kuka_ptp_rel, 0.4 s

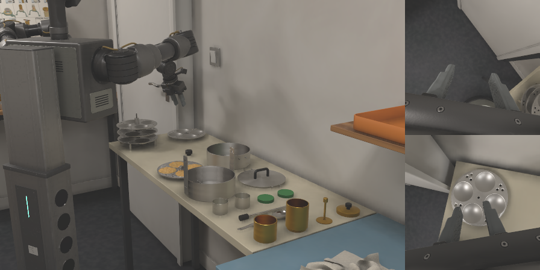R joints 98 7 -107 72 -68 -13 -18, 693 -98 975, 45 -5 -89, -12 -99 0, 36. L joints 111 58 -98 117 -84 -8 -24, 539 394 1078, 42 6 -91, 14 -99 0, 60. Torso joints 753. Base. Camera -1203 -1270 1455, 84 47 -28, 48 -88 -1

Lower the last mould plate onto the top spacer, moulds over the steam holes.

R: PTP_REL {A1 -6.63, A2 -4.30, A3 -2.51, A4 -12.58, A5 2.79, A6 -1.46, A7 1.35}
L: PTP_REL {A1 0.05, A2 0.02, A3 0.02, A4 0.15, A5 -0.05, A6 0.00, A7 0.13}
